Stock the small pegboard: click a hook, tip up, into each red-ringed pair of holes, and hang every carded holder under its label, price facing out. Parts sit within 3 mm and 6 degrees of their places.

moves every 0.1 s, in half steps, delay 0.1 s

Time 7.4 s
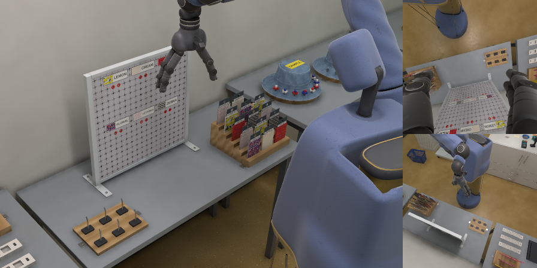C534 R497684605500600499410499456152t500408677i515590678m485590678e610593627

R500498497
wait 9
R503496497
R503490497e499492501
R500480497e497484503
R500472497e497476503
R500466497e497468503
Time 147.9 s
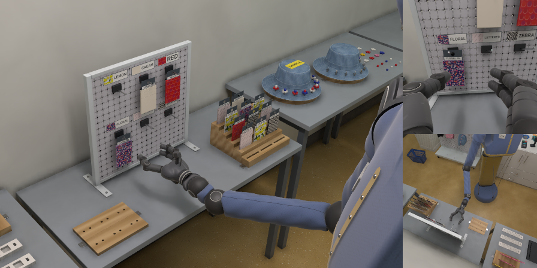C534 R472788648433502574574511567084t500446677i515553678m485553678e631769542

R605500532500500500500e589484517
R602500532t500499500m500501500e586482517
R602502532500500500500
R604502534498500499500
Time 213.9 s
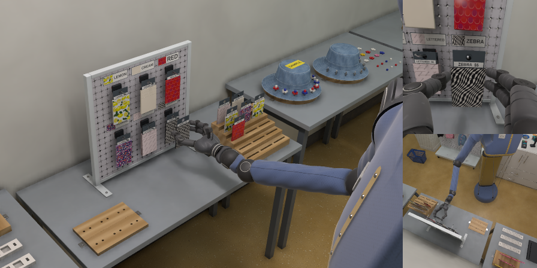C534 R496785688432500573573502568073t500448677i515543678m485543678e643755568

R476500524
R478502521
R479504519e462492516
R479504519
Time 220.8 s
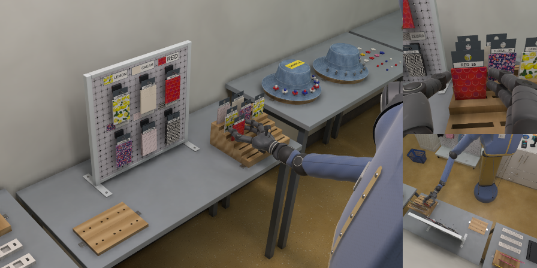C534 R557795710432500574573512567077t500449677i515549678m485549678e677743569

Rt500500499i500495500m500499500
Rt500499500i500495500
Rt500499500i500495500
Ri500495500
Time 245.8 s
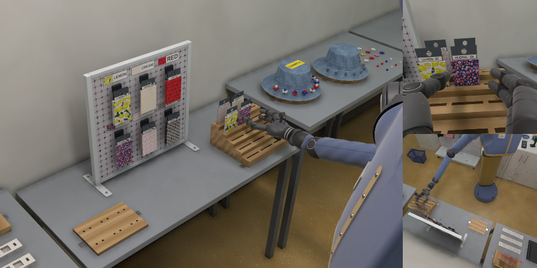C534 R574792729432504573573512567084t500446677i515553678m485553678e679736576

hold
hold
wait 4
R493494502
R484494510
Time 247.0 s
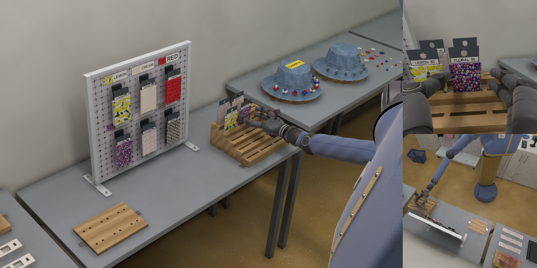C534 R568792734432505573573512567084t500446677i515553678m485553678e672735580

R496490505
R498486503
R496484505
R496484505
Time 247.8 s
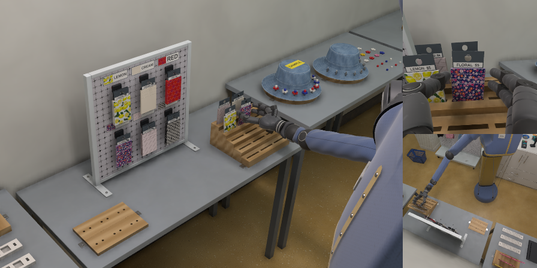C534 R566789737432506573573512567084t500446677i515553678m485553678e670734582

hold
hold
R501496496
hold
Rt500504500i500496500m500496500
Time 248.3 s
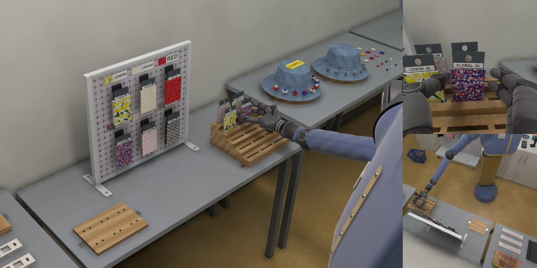C534 R566789737432506573573511567084t500446677i515553678m485553678e670734583

Rt500505500i500495500m500495500
Ri500495500m500495500
Rt500499500i500495500m500495500
Rt500498500i500495500m500495500
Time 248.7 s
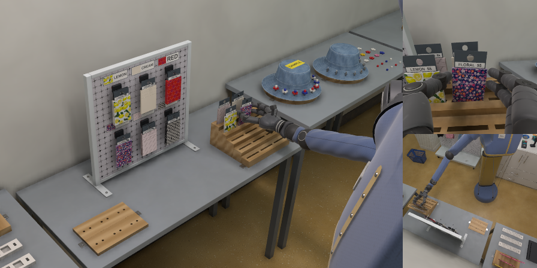C534 R566789737432506573573511567076t500450677i515548678m485548678e670734583

Ri500495500m500495500
Ri500495500m500495500
Ri500495500m500501500
Ri500495500m500501500
Rt500503500i500499500m500498500
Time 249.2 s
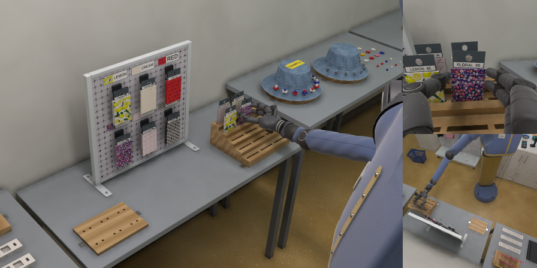C534 R566789737432506573573511567074t500447677i515543678m485545678e670734583

Rt500505500i500498500m500496500
hold
hold
R502482497i500497499
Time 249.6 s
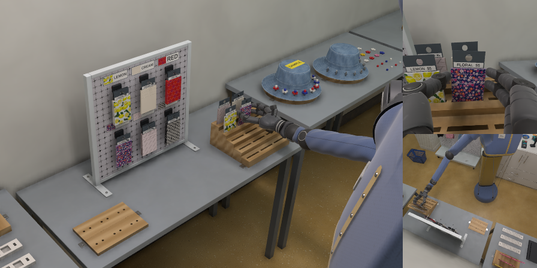C534 R566789737432506573573511567073t500448677i515543678m485544678e670734583

R502466497m500496499
R501442498
R498422499e527472514
R493416502e525466520
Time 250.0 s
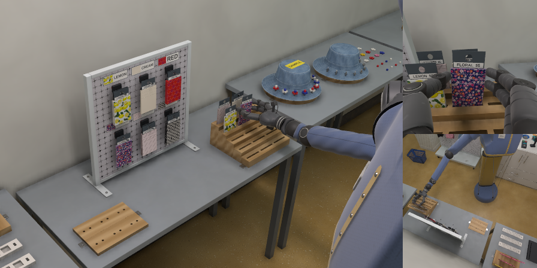C534 R566780737432506573574511567073t500448677i515543678m485544678e677730583

R488416508e513470523
R479430511e495478522
R469450504e486488517
R451468474e485504503
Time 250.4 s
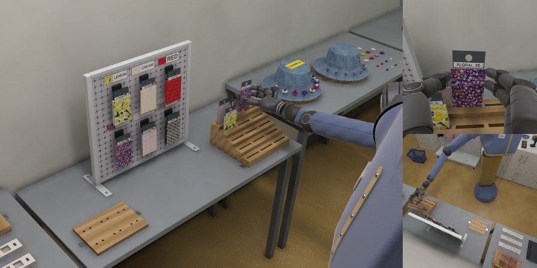C534 R563766739432506573573511567073t500448677i515543678m485544678e680725586

R438486446e487520490
R429494428e485530483
R426494423e481532482
R424496422e476532481
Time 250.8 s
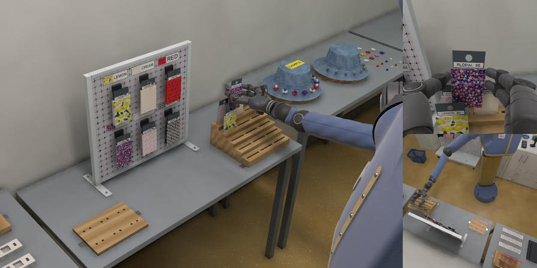C534 R550762730432506573574511567073t500448677i515543678m485544678e679728585

R423496424e472532480
R420496424500498503500e468534482
R423498424e468534482
R423502424e464534481
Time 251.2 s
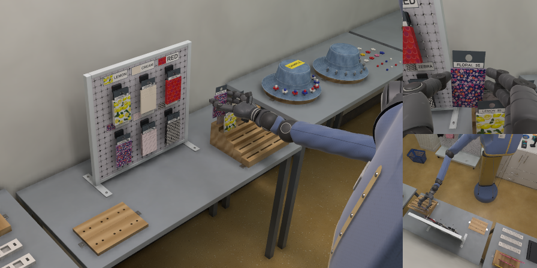C534 R533762713432506573573512567073t500448677i515543678m485544678e674735580

R423506426503500500500e458536479
R422510428e452538480
R422518428503498500500
R423518429503498500500
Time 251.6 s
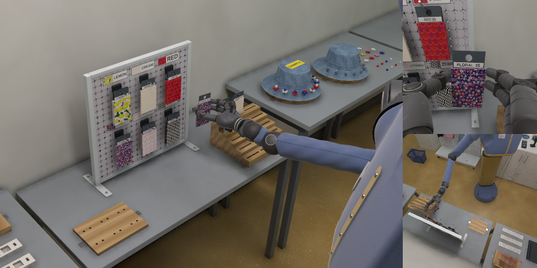C534 R515765697432505574574511567073t500448677i515543678m485544678e666743575

R423522429503500500500e441538474
R422524428503500500500e439536474
R422522431504498498500e437534473
R422522431504498498500e435534469
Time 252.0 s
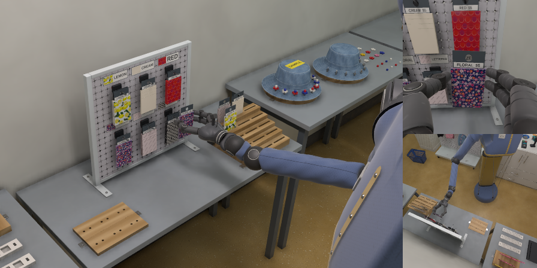C534 R495771680432504573573509567073t500448677i515543678m485544678e650754567

R421520430504500501500e431532468
R423520429e431530468
R425522430503500500500e432528467
R423524429504500498500e428526466
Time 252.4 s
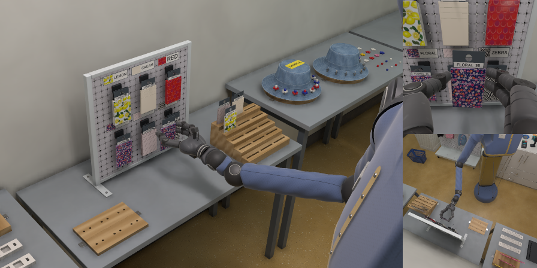C534 R478777665432502573573507568073t500448677i515543678m485544678e636761559

R422522431e428524466
R425520433503500500500e430520465
R432518438503500500500e434516468
R444514448
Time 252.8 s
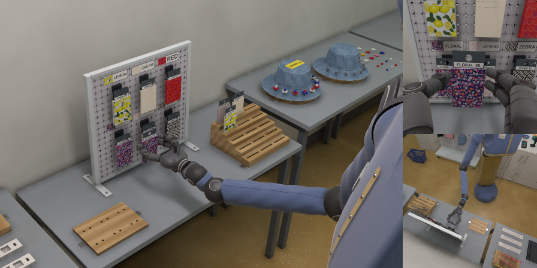C534 R461782650432501574573505568073t500448677i515543678m485544678e621766551

R457510458501498498500
R474506472
R485502483
R492498491
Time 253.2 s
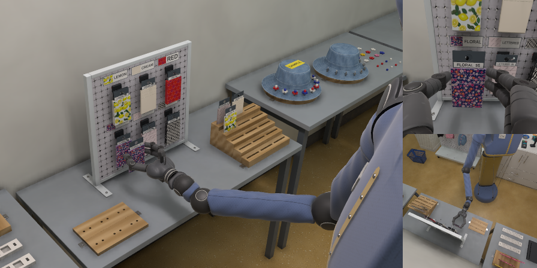C534 R453785643432501573573503568073t500448677i515543678m485544678e615767547

hold
hold
hold
R502496497502500501500
hold
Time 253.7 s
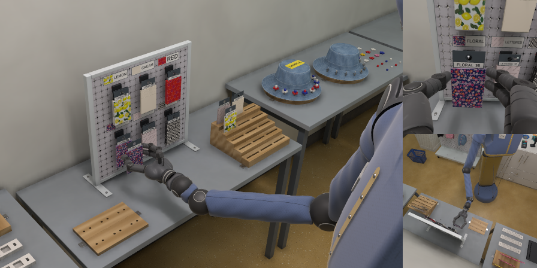C534 R451785642432501573573504568073t500448677i515543678m485544678e614767547

hold
R501496498
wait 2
R493496505
R487496513501500498500
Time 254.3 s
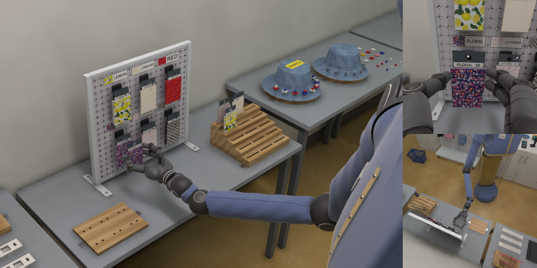C534 R451785642432500573573504568073t500448677i515543678m485544678e613767547

R479496519500500497500
R475498526
R475500526e462486519
R477506523
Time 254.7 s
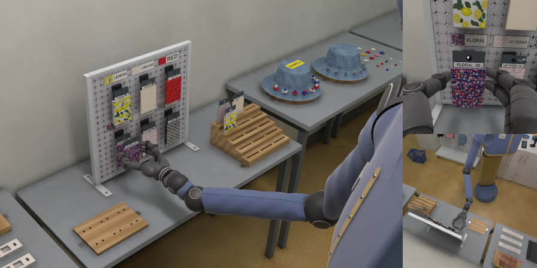C534 R446786648432501573573503568073t500448677i515543678m485544678e607765549

R478504521
R479502519
R485500516
R491500508
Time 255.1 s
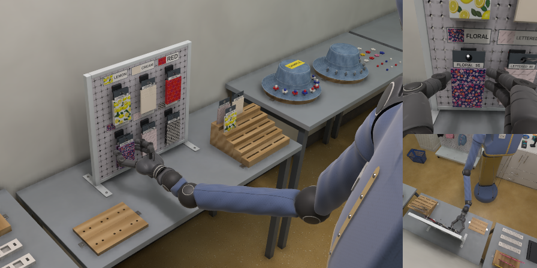C534 R442787652432501573573503568073t500448677i515543678m485544678e601764551

R496496502
Ri500498500m500498500
Rt500501500i500499500m500499500
R501496498t500499500i500501500m500501500
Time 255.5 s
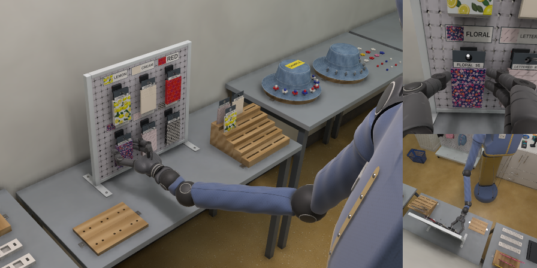C534 R440788654432501573573503568073t500448677i515543678m485544678e599763551

Rt500498500i500502500m500502500
Rt500496500i500504500m500504500
Rt500495500i500505500m500505500
Rt500495500i500510500m500509500
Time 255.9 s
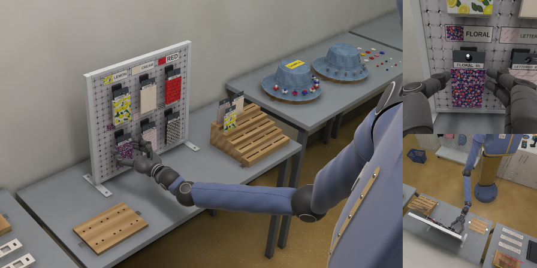C534 R440788654432501573573503568078t500445677i515546678m485546678e599763551

Rt500499500
hold
hold
hold
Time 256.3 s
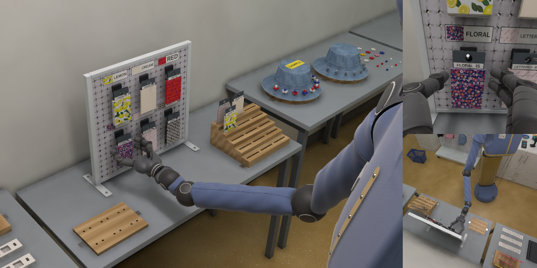C534 R440788654432501573573503568089t500443677i515554678m485554678e599763551

hold
R510496487
R523494475
R539492460e546512490
R556490452e563514488
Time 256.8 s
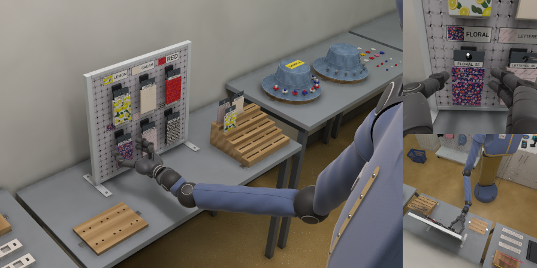C534 R443788651432501573573503568089t500443677i515554678m485554678e606765550

R573492469e575512493
R585492496t500503499i500498500m500499500e580504505
R591494526500500503500t500503500i500497500m500497500e582494519
R595494547499500504500i500499500m500499500e577488525
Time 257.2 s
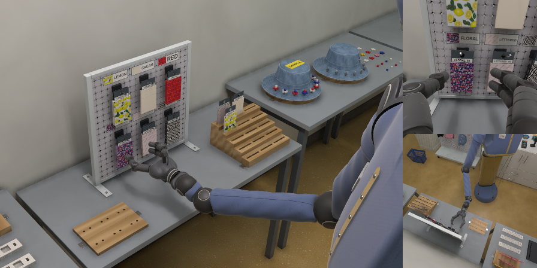C534 R460787647432501573573503568087t500445677i515554678m485554678e624766550

R595496554e576484527
R595494555498500503500e574480528
R593492553e571478526
R593492553500502503500e568478523
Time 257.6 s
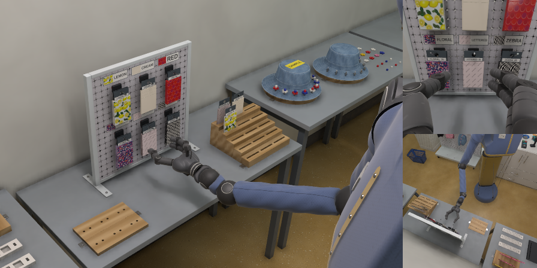C534 R481786659432501573573506568084t500446677i515553678m485553678e642762556

R595494555500502503500e567476525
R595494555498500503500e567474522
R595494555498500503500e564472520
R593494553e559470519
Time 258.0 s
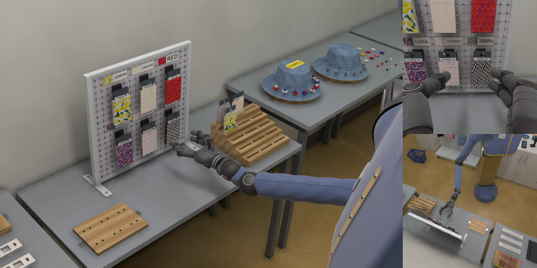C534 R499786670432501573573508568084t500446677i515553678m485553678e654758560

R595494555500502503500e556470519
R595494555
R593496556499500502500
R592498558498500503500
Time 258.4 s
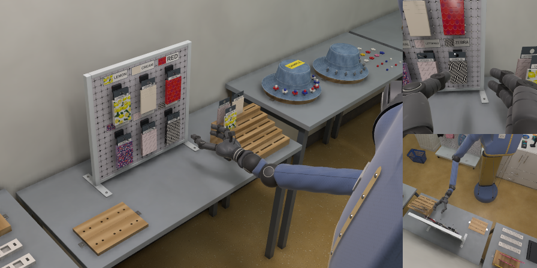C534 R520785683432500573573510568084t500446677i515553678m485553678e668751564

R591500559e536470519
R587504561e529470521
R582508565500502500500e517476521
R573512563e505482519
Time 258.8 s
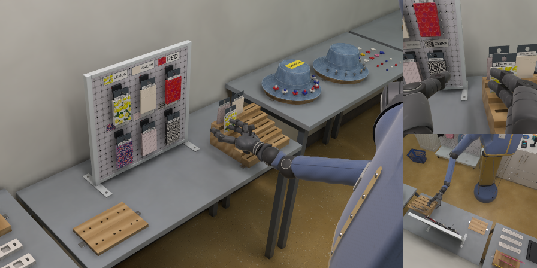C534 R542786698432500573573512568084t500446677i515553678m485553678e678743568

R560510553
R547506540
R531504525
R520500513
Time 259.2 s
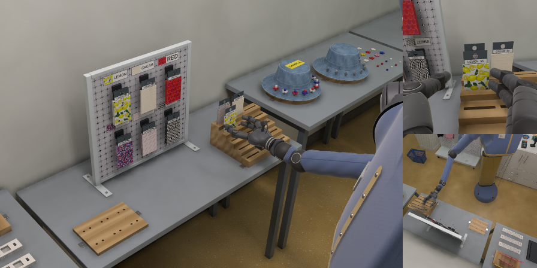C534 R554789710432500573573512567084t500446677i515553678m485553678e679740571

R509498505
hold
hold
hold
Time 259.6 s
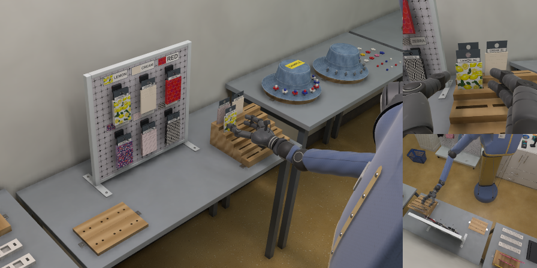C534 R556790711432500574573512567084t500446677i515553678m485553678e679740571

hold
R495496503
R487496513
R479496519
R477496523
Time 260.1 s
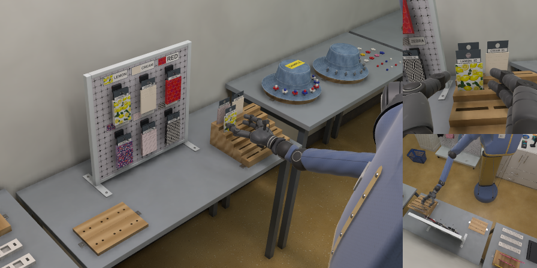C534 R553790713432500574573512567084t500446677i515553678m485553678e675741573

R477494523
R479494519e464498523
R485494516
R491494511
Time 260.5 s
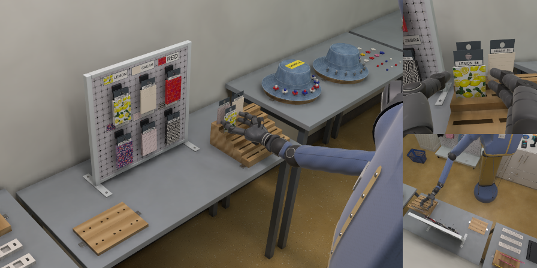C534 R548790718432500574573512567084t500446677i515553678m485553678e669741576

R496496502
hold
hold
hold
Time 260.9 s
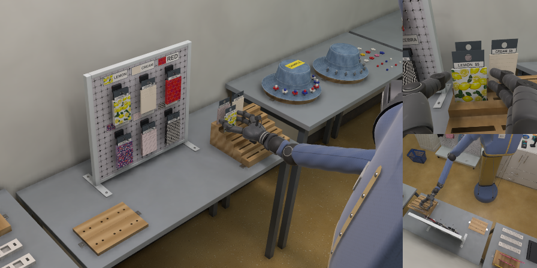C534 R547790720432500574573512567084t500446677i515553678m485553678e668741577

hold
Rt500504500i500495500m500495500
hold
Rt500504500i500495500m500495500
Rt500505500i500495500m500495500
Ri500495500m500499500
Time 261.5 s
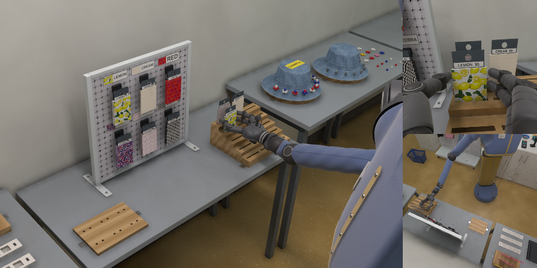C534 R547790720432500574573512567076t500450677i515548678m485549678e668741577

Rt500500499i500495500
Ri500495500
Rt500502499i500499500m500498500
Rt500506500i500499500m500496500
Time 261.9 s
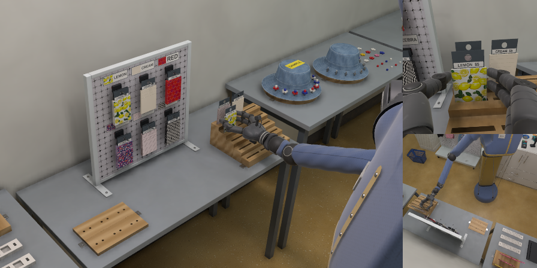C534 R547790720432500574573512567075t500449676i515545678m485549678e668741577

hold
Ri500498500
Ri500497500
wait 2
R501482498
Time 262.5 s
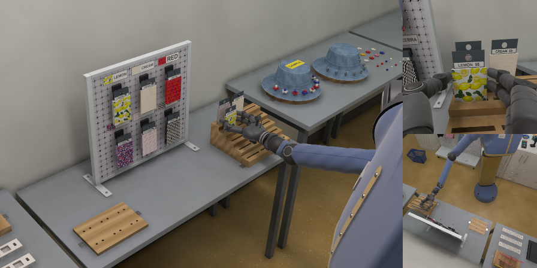C534 R547790720432500574573512567073t500451677i515545678m485549678e668741577

R501466498
R501446496
R501434493e527476514
R490426487e524476514
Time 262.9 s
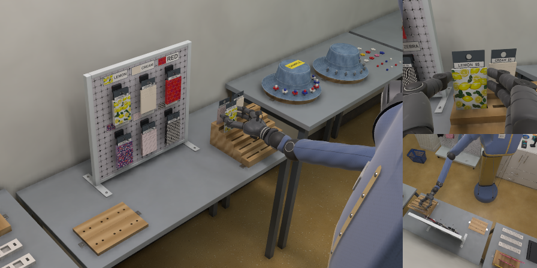C534 R547780719433500574573512567073t500451677i515545678m485549678e674737578

R476432476e517484508
R453448453e504500498
R436460436e492512491
R426466429e482520488
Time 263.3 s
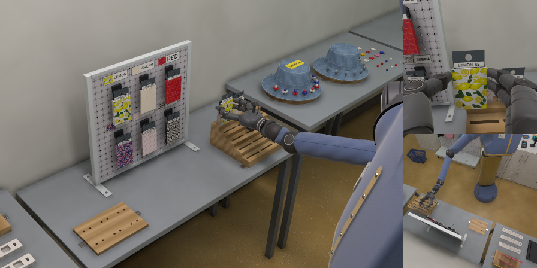C534 R537769710433501574573512567073t500451677i515545678m485549678e676736578

R425466428e477522487
R425466428502498501500e473522489
R424464432e468522492
R420466434e462524493
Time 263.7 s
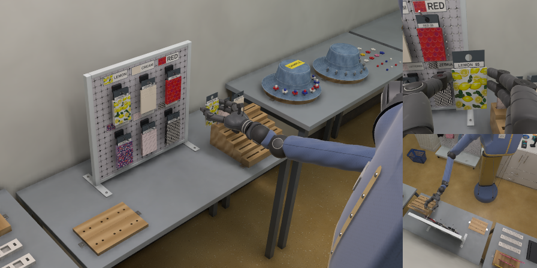C534 R520762695432500574573512567073t500451677i515545678m485549678e671741575

R421464435e458524495
R420462434e454524494
R421464435e449524493
R420464437e445524492
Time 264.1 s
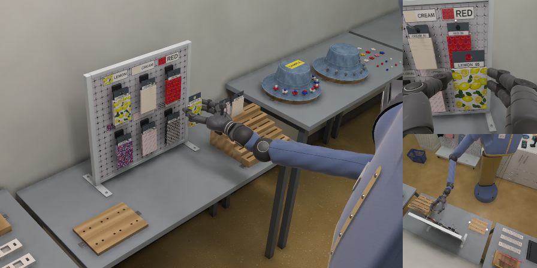C534 R503755681432500574573512567073t500451677i515545678m485549678e662746573

R418464435e441524491
R420464437e439524490
R422462438e437524489
R421464435e433524488
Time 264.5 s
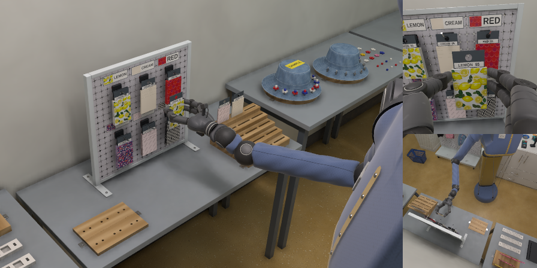C534 R484748667432500574573512567073t500451677i515545678m485549678e648752570

R420464434e430522485
R420464434e426520484
R420462437e424518483
R423466439e425516482
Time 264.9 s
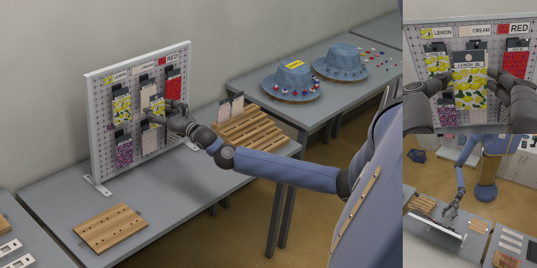C534 R466741654432500574573512567073t500451677i515545678m485549678e632757566

R431468443e428512481
R443472453e441510484
R456478462e453506488
R470482474
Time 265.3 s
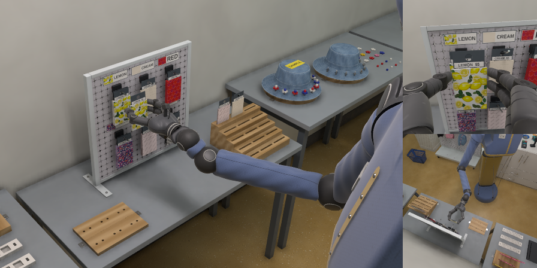C534 R454736644432500574573512567073t500451677i515545678m485549678e621759562

R484490482
R495492491
hold
hold
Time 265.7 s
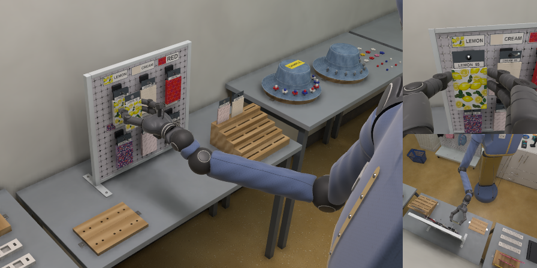C534 R450734641432500574573512567073t500451677i515545678m485549678e616760561

hold
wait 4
R504496498
hold
hold
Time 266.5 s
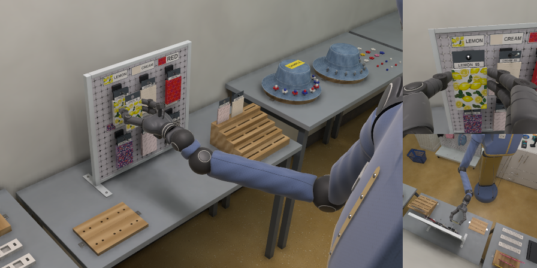C534 R451734642432500573573512567073t500451677i515545678m485549678e616760561

R500496497
hold
R495496503
R490496510502500501500
R484498518503502502500
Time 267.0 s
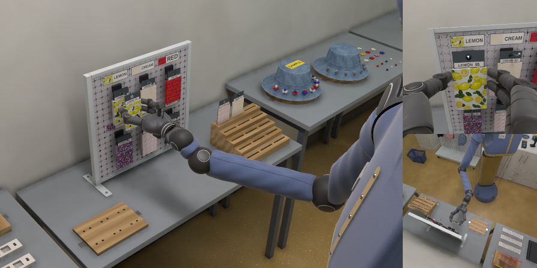C534 R449735643432500573573512567073t500451677i515545678m485549678e615760561

R477500523503502502500
R477502523e470490512
R479504519
R479504519
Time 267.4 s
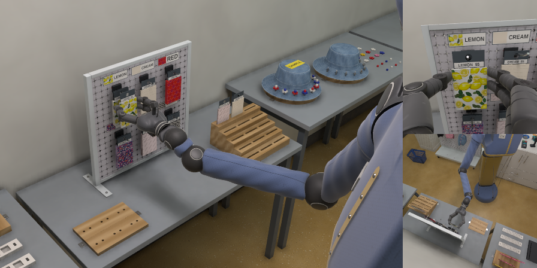C534 R444736649433498574573512567073t500451677i515545678m485549678e609758562

R481502518
R487502513
R492500507
R496498502
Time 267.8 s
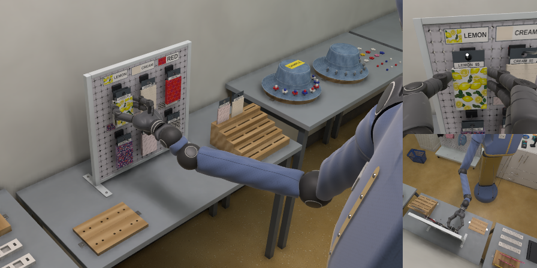C534 R441737652433498574573512567073t500451677i515545678m485549678e605757563

Rt500503500m500497500
Rt500501500i500499500m500499500
Rt500499500i500501500m500501500
Rt500498500i500503500m500502500
